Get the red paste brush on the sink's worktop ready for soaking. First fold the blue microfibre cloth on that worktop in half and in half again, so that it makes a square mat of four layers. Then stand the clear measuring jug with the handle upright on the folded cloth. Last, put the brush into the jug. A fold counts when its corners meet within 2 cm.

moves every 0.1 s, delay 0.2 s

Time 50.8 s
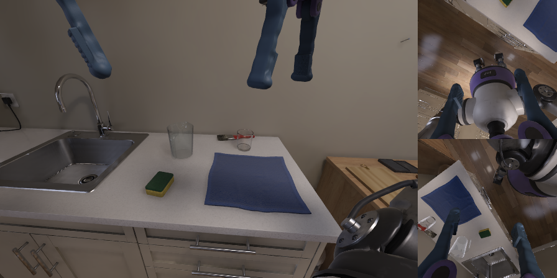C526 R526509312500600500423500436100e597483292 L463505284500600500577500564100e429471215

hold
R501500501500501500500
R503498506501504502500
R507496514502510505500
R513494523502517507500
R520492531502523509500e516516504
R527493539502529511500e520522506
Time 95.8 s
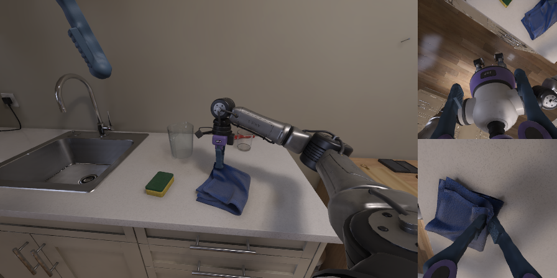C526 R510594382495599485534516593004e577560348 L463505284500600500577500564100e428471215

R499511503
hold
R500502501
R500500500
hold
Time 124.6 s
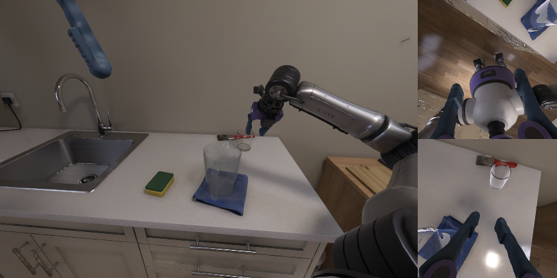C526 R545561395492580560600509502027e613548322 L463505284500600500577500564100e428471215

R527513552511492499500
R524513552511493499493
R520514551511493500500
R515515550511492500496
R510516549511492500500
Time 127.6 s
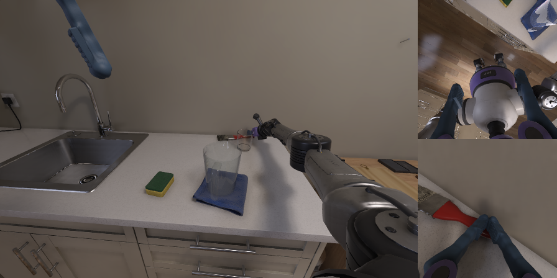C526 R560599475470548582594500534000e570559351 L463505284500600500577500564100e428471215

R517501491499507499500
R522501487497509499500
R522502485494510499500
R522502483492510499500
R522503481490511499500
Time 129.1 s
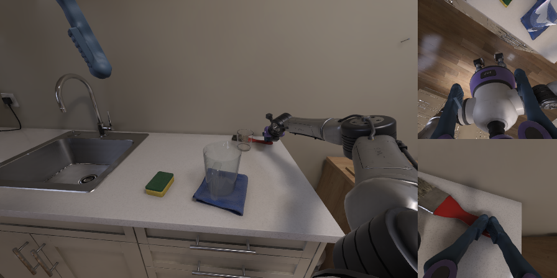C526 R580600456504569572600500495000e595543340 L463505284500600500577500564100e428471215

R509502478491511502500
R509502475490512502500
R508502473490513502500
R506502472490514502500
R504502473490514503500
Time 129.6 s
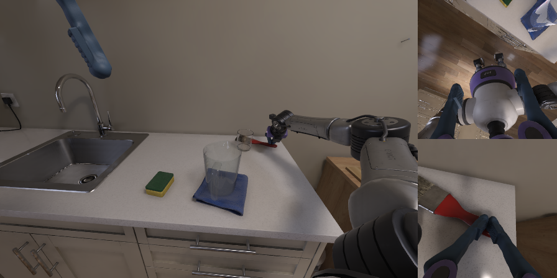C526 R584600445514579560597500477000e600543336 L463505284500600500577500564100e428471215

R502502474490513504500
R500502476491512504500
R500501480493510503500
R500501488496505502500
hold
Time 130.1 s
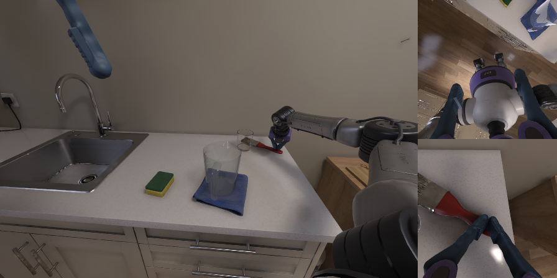C526 R586601431521589541589500454000e603544334 L463505284500600500577500564100e428471215

hold
hold
R499493500
R500485500
R500487501
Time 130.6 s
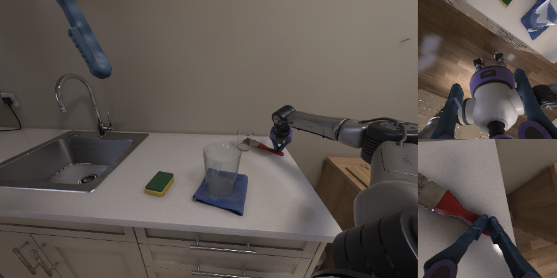C526 R586600429521590538587500451000e603544333 L463505284500600500577500564100e428471215

R500494501500501500500
R499497501498506501500
R499496500496512503510
R499496499493524506500
R499497498490535509520
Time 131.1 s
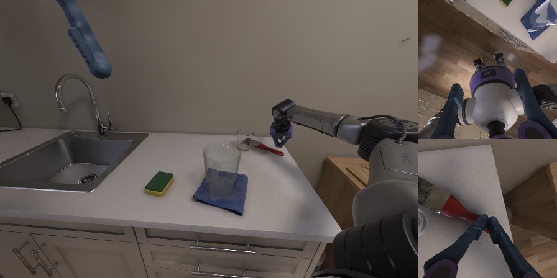C526 R586595429523591534582500443000e601542335 L463505284500600500577500564100e428471215

R497496499490541512500
R496496500492543514511
R495496500495544515500
R495495501497544516510
R495496502500544517500
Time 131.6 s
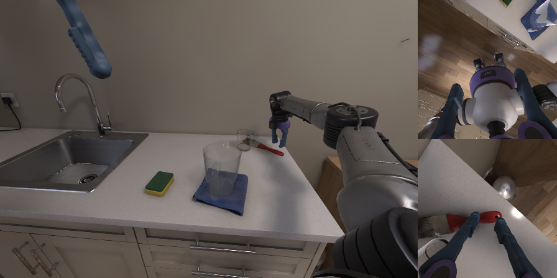C526 R584593429512599503519501402031e582539347 L463505284500600500577500564100e428471215

R494497503503544516504
R496497504506543515500
R497496504507540514500
R497496503506531510500
R497497503505520506500
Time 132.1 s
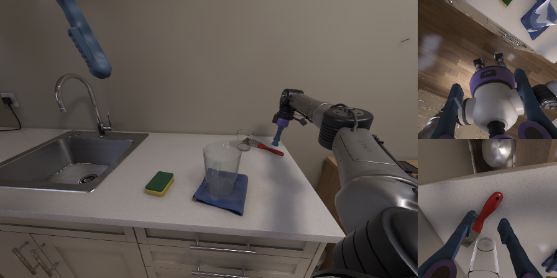C526 R581591430485598511441500420045e588540344 L463505284500600500577500564100e428471215

R498499502503510503500
hold
hold
hold
hold
R500500500
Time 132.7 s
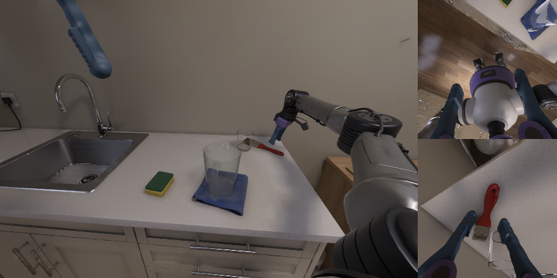C526 R580590431482597519426500432045e593541341 L463505284500600500577500564100e428471215

R500505500500499500500
R501513499500498500500
R502520499500498500500
R501523500500498500500
R500522500
R500519500
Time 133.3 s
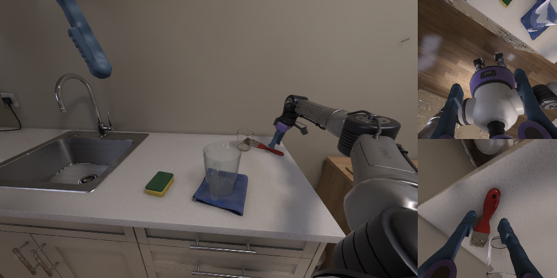C526 R580598431482597518429500430045e593543341 L463505284500600500577500564100e428471215

R500513500
hold
hold
R500500500500500500460
R500500500500500500460
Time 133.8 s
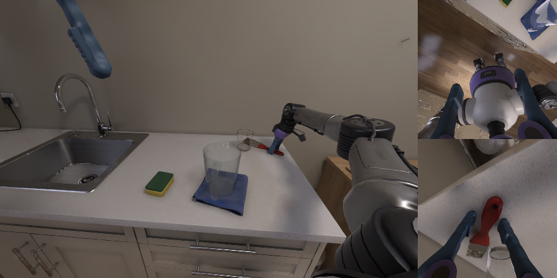C526 R580604431482597518429500430045e593545341 L463505284500600500577500564100e428471215

R500500500500500500460
R500500500500500500472
hold
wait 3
R500488500
R500476500
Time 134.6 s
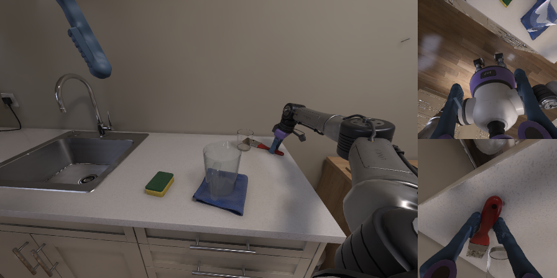C526 R580604431482597518429500430027e593545341 L463505284500600500577500564100e428471215

R500471500
R500473500e499491500
R500484500e499492501
R500495500
hold
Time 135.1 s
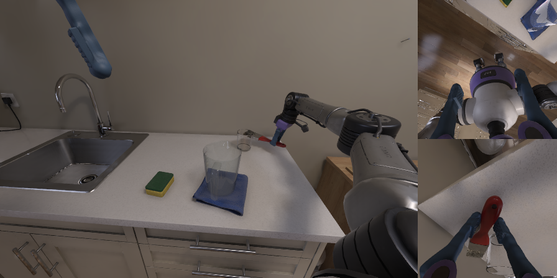C526 R580592431482597518429500430027e593541341 L463505284500600500577500564100e428471215

hold
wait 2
R498472498500498500500
R496448495500496500500
R493454491500493500500
R492472490500490500500
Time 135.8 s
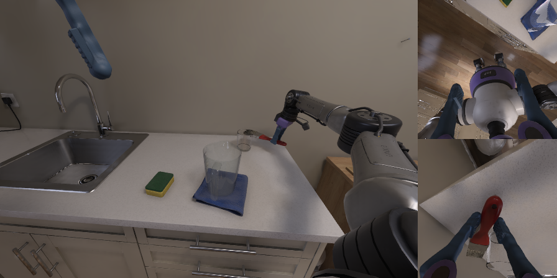C526 R580584430481597518430500428027e593538340 L463505284500600500577500564100e428471215

R491479489500486500500
R490477488500483501500
R490475486500479500500
R489475486499475499500
R489476487499473497500
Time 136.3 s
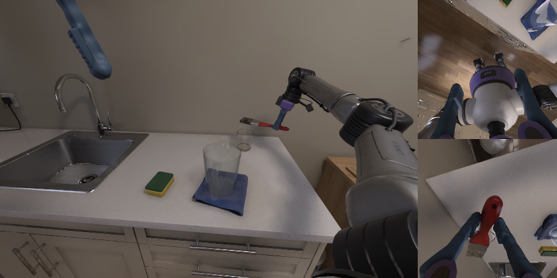C526 R575567424477597513451500413027e593535340 L463505284500600500577500564100e428471215

R490477487499473496500
R490476486499473494500
R490476486500472493500
R491476486500472491500e490484501
R491477487501473490500
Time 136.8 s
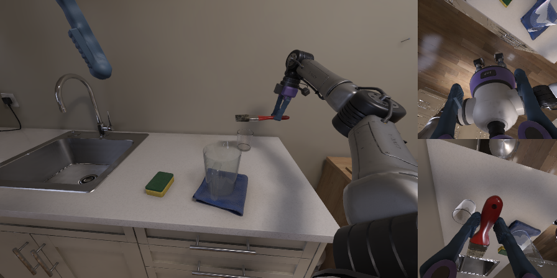C526 R569554416482598500501501400027e587528342 L463505284500600500577500564100e428471215

R490477487503473489500
R490478487505472489500e504485493
R490478487506472490500e507483490
R489478487506472491500e507488491
R487479487507472492500e508493493
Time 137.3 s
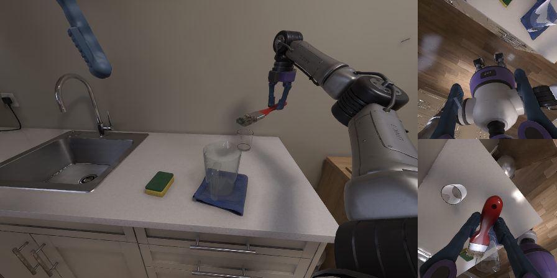C526 R564541409503600502553500415027e587520339 L463505284500600500577500564100e428471215

R486481488508473493500e510497493
R485482488509473493500
R483482487510473494500
R482483487511472496500
R481484487511472497500
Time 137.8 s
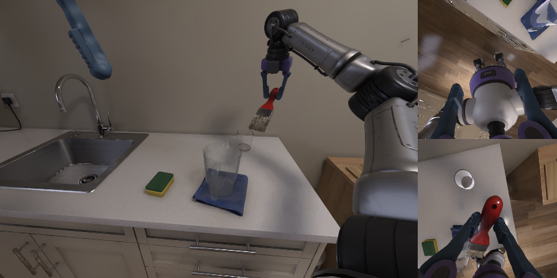C526 R556530402512597523589500454027e593519335 L463505284500600500577500564100e428471215

R480486487510473499500
R478487486511473500500
R476488486511472501500
R475490486511472502500
R474492486511472503500
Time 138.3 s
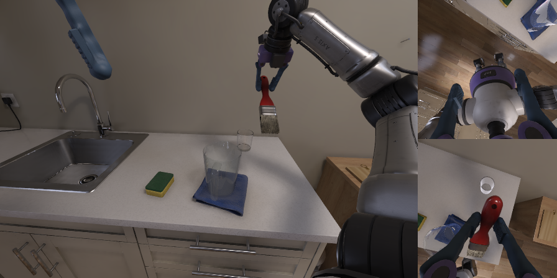C526 R545522394497588547600500507027e599524333 L463505284500600500577500564100e428471215

R474494486511472504500
R473496485510473506500
R472497485509474507500
R472498485509477507500
R472499485508480508500
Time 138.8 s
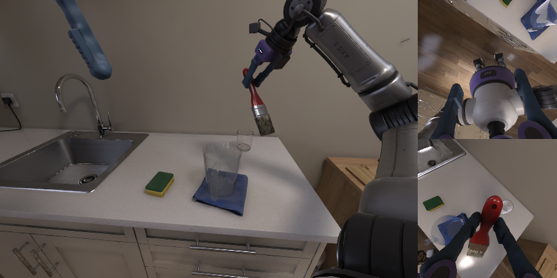C526 R530518386463575555582500557027e604532331 L463505284500600500577500564100e428471215

R472498485508484509500
R472499485507487509500
R473499485506491508500
R474499486505495507500
R477500487504497506500
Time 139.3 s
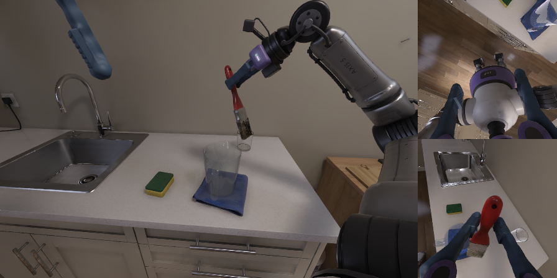C526 R514518378436559549560500580027e606538330 L463505284500600500577500564100e428471215

R480501489503499504500
R484501492501500503500
R488501494501500502500
R494501496
hold
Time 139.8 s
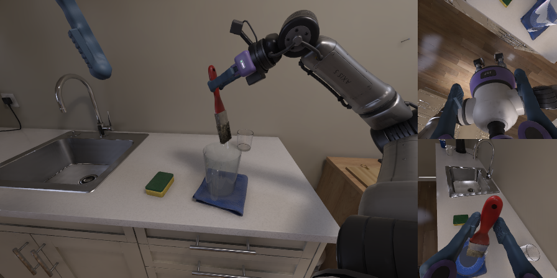C526 R503518372429550550558500582027e605537330 L463505284500600500577500564100e428471215

R500500500
hold
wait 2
R500513500
R499526500499500499500
R499535500
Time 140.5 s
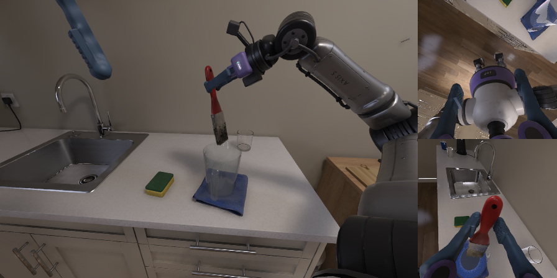C526 R502519371429550550557500582027e606538330 L463505284500600500577500564100e428471215

R499540500499500498500
R499542499498500498500
R499541499498500498500
R499538500499500498500
R498535501499500498500
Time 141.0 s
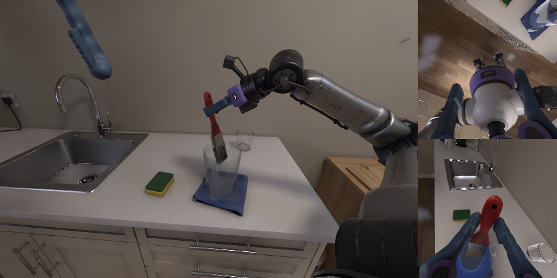C526 R501540371431553549558500582027e610546326 L463505284500600500577500564100e428471215

R498529501498500498500
R497522501498500497500
R497518502498500497500
R497516502498500498500
R498509501
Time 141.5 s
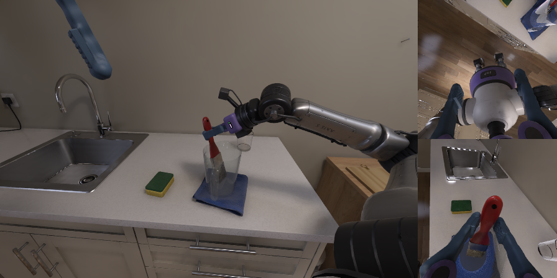C526 R500556372433557547558500582027e611548325 L463505284500600500577500564100e428471215

R499502501500500499500
hold
hold
R501499499500500500523
R502498499500500500528
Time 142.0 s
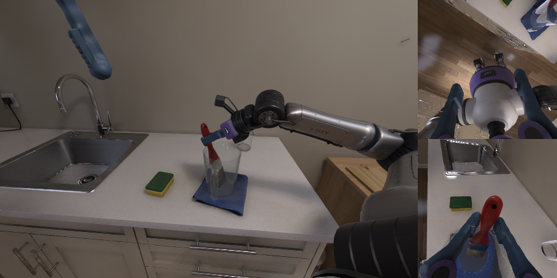C526 R499560372434559547557500582027e610547326 L463505284500600500577500564100e428471215

R502498499
R503497498
R508489494
R514480490e504509493
R519474486e507513492
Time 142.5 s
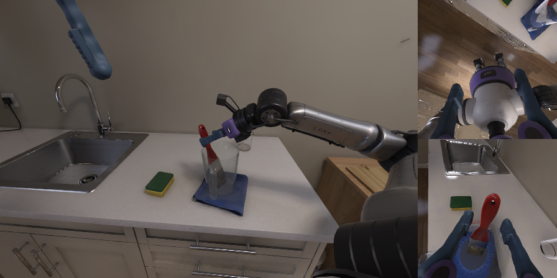C526 R501557371434559547557500582055e611548325 L463505284500600500577500564100e428471215

R521471485
R520472486
R516477489
R509487494
hold
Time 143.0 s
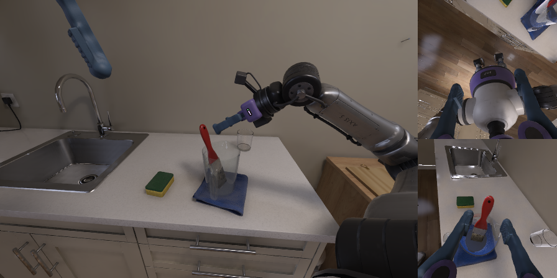C526 R512542363434559547558500582055e614553322 L463505284500600500577500564100e428471215

R500500500
hold
hold
hold
hold
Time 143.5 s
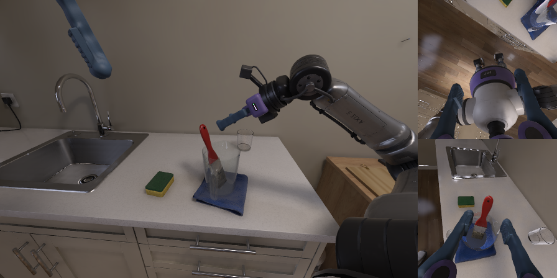C526 R512541363434559547557500582055e614553321 L463505284500600500577500564100e428471215

hold
hold
hold
hold
hold
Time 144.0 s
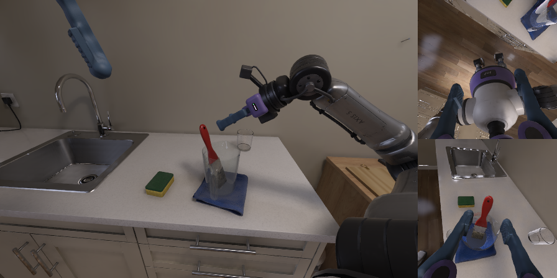C526 R512541363434559547558500582055e614553321 L463505284500600500577500564100e428471215

done
